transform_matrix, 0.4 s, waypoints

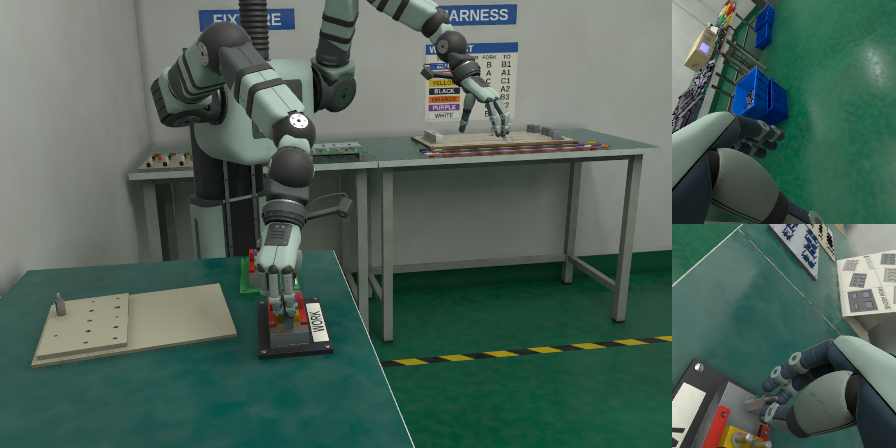R 639 -365 66, -1 -1 -100, 62 -78 0, 6, tips 9 28 105, 21 49 106, 5 45 105, -8 35 48. L 482 290 235, 0 0 -100, -100 0 0, 81, tips 13 10 103, 18 -89 104, 3 -89 105, -11 -90 102. Base. Camera 1299 -836 416, -73 63 -27, 66 75 -3
right matrix: 0.782 0.623 -0.006 0.639 0.623 -0.782 -0.008 -0.365 -0.010 0.002 -1.000 0.066; gripper: 0.006; thumb: 0.009 0.028 0.105; index: 0.021 0.049 0.106; middle: 0.005 0.045 0.105; ring: -0.008 0.035 0.048
left matrix: 0.000 -1.000 -0.003 0.482 -1.000 0.000 -0.001 0.290 0.001 0.003 -1.000 0.235; gripper: 0.081; thumb: 0.013 0.010 0.103; index: 0.018 -0.089 0.104; middle: 0.003 -0.089 0.105; ring: -0.011 -0.090 0.102
base: 0.000 0.000 0.000

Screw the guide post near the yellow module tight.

right matrix: -0.065 0.998 -0.001 0.639 0.998 0.065 0.004 -0.363 0.004 -0.001 -1.000 0.076; gripper: 0.015; thumb: 0.012 0.025 0.104; index: 0.020 0.053 0.105; middle: 0.005 0.053 0.104; ring: -0.008 0.034 0.052
left matrix: 0.000 -1.000 -0.001 0.481 -1.000 0.000 0.000 0.289 0.000 0.001 -1.000 0.235
base: 0.000 0.000 0.001
